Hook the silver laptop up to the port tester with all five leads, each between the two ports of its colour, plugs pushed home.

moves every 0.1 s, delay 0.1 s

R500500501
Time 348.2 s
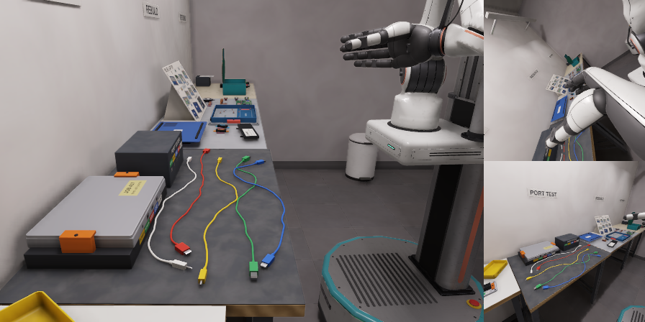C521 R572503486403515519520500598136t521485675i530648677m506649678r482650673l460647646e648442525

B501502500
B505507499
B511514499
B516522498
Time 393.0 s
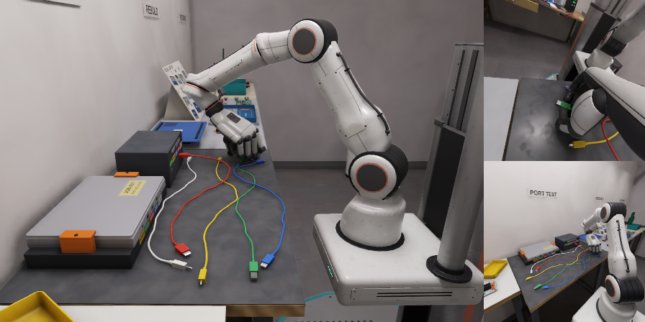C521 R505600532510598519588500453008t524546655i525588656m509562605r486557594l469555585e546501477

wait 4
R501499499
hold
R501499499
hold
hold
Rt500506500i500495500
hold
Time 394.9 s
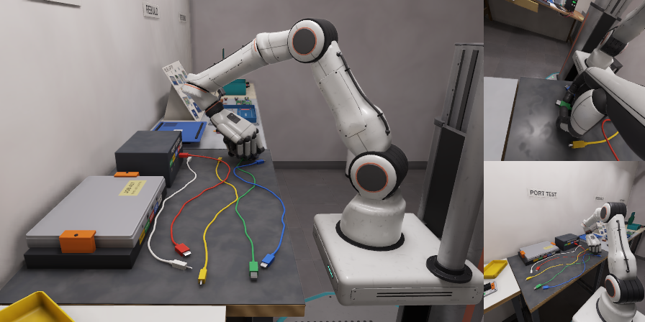C521 R505600532510598519588500453001t525550654i526582656m509561599r486557590l470556580e546501477

R499499500500498500500i501495498m500500496r500501496l500501497
R498498500500494500500m500500496r500501496l500501497
R495499499500490500500m500500496r500501496l500501497
R493499499501485501500i501494498m500500496r499501496l500501497
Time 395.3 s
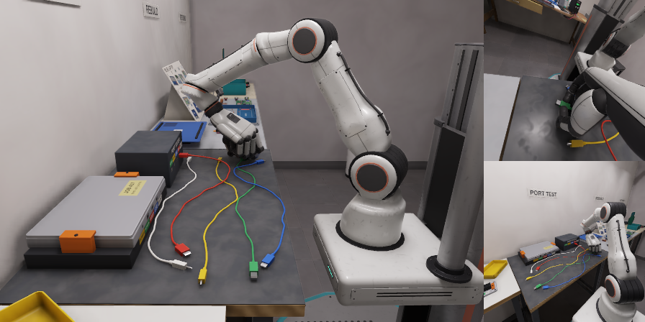C521 R504600532509598519591500459000t525550654i526583656m509561594r486557584l470558576e546500476

R493499500501484500500
R494499500501487500500m500502498r499502498l500501498
R496499500500493500500
R499499500500497500500
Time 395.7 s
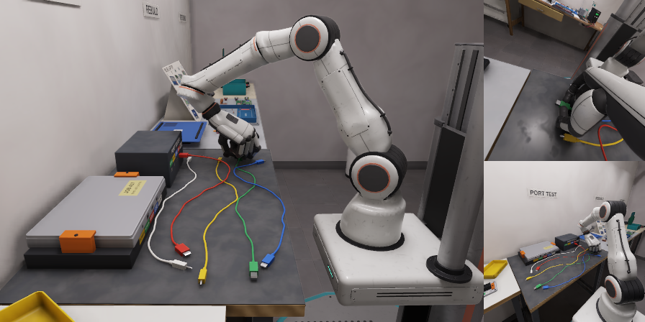C521 R500600532505598522598500478001t525550654i526582656m509563590r486559581l469559573e547499473

Rm500501499r500502498
hold
R501499499
Rt500503499i500497499r499500500
Rt500500499i500499500m500500501r500499501
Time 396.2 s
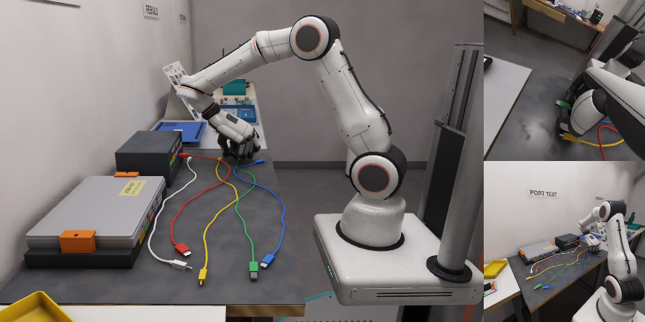C521 R500600532505598522598500479002t525550654i526582656m509564589r486561579l469559572e547499472

Rt500499500i500501500
Rt500498500i500502500
Rt500498500i500502499
Rt500497500i500503500
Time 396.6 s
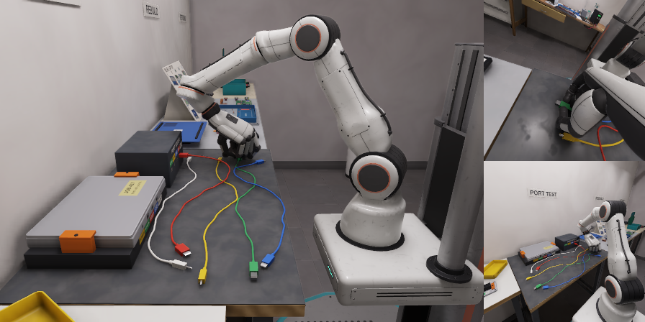C521 R500600532505598522598500479004t525548654i525584657m509564590r486560580l469559573e547499472

R501498500t500496500i499505500m500498505r500498503l500500503
R501495499m500498510r500498509l500498505
R502491497500503501500m500498511l501496506
R505488494498509501500m500500508r500499504l501498506
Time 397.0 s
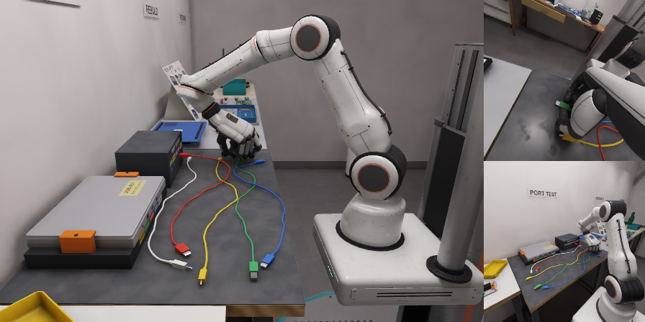C521 R500599532505598522598500479009t525545654i525589656m509562595r486558584l469558576e547499472

R508487491497516502500m500500503r500500503l500501504
R509488489496522503500m499500503r500500503l500501504
R511491487495526503500r500500503
R512494487495527503500m500500502r500500503l501499503
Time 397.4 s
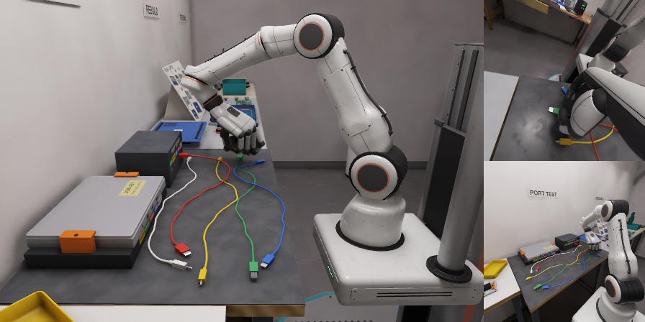C521 R503594528506598517591502458010t524544654i525590656m509561603r486557591l469557582e549498473

R512497488495527504500l501499501
R513499488495527504500m500501501l501499501
R513503490495525503500
R511506492496519503500
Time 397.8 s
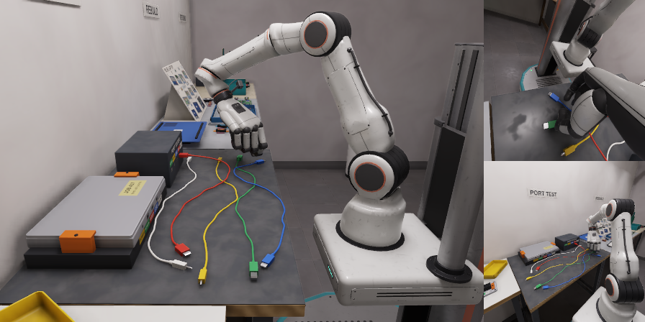C521 R508592523506599508566502425011t525544654i525590657m509561605r486557593l470556584e554497476

R509507495497512502500
R506506498498506501500
R503504499
R501502500
